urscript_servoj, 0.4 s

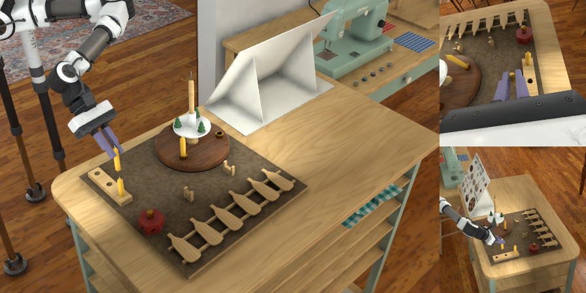R joints -45 97 93 119 134 70 -81, 825 -112 110, 76 -5 -65, -6 -100 0, 13. Torso joints 651. Base. Camera 1611 -748 947, -45 62 -64, 80 60 2
servoj([-0.7923, 1.6894, 1.6280, 2.0684, 2.3429, 1.2269, -1.4158])
rq_move(226)
set_torso([0.651])
set_base([0.000, 0.000, 0.0000])

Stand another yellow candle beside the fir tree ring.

servoj([-1.1142, 1.7045, 1.6048, 2.1383, 2.2517, 1.0118, -1.1818])
rq_move(255)
set_base([0.000, 0.000, -0.0001])
